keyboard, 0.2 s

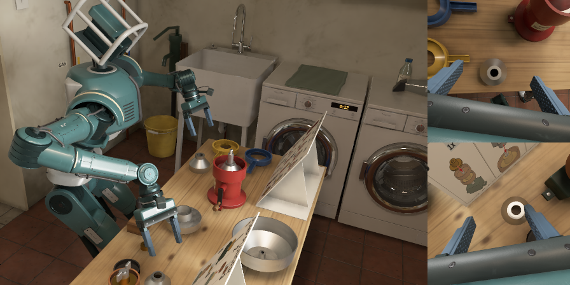R -80 803 914, 33 86 -38, -75 0 -66, 80. L 3 724 1528, 36 90 -24, -56 0 -83, 110. Base. Camera 914, 3 46 89, 100 -7 0

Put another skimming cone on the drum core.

R> a10 f17 s22 e3
